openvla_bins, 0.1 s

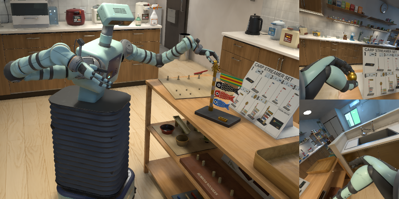R -163 -86 1189, 84 26 48, 28 57 -78, 81, tips 13 -10 103, 18 89 104, 3 90 105. L 392 -224 1839, 36 83 -43, -89 15 -44, 17, tips 13 -23 104, 20 -53 106, 5 -53 105. Base. Camera 732, 3 -92 -39

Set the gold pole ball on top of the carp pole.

128 128 128 128 128 128 255 128 128 128 128 128 128 128 128 128 125 127 110 130 133 131 8 128 128 128 128 128 128 128 128 128 128 128 128
